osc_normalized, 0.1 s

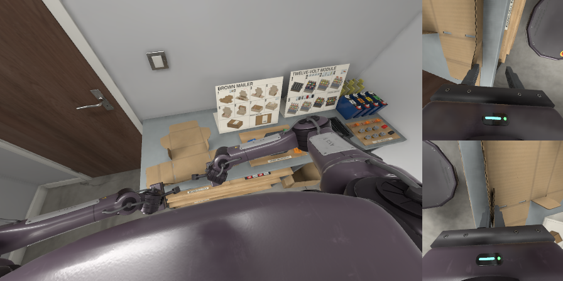R 364 -69 49, 34 2 -94, 94 5 35, 7. L 316 187 39, 34 3 -94, -94 -7 -34, 60. Base. Head -12 58. Camera 122 -13 778, 52 -11 -85, -21 -98 0

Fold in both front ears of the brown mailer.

[-0.036, -0.013, 0.006, 0.000, 0.000, 0.000, 0.91, 0.021, -0.055, 0.019, 0.000, 0.000, 0.000, -0.10, 0.000, 0.000, 0.000, 0.000, 0.000]
